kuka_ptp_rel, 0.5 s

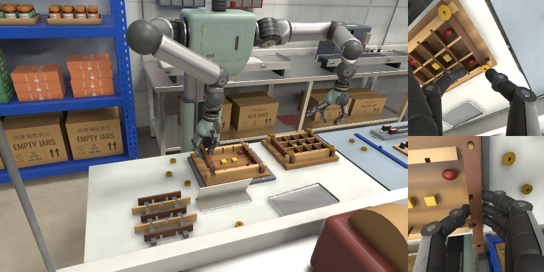R joints 102 26 -122 125 -68 -6 -85, 384 -146 103, 1 -10 -99, 0 -99 10, 13, tips 0 -16 144, 23 15 146, 0 15 146, -23 14 146. L joints 131 85 -136 120 -84 0 -5, 378 456 171, 0 0 -100, 62 78 0, 28, tips 0 24 145, 23 -101 131, 0 -22 147, -23 -103 129. Torso joints 783. Base. Camera 1252 -458 713, -81 29 -50, 31 95 4

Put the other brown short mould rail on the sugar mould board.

R: PTP_REL {A1 -1.89, A2 -1.83, A3 -0.24, A4 -1.43, A5 0.48, A6 -1.30, A7 0.59}
R: GRIP(0.0)
L: PTP_REL {A1 0.01, A2 0.07, A3 0.00, A4 -0.03, A5 -0.02, A6 -0.02, A7 -0.08}
L: GRIP(28.1)
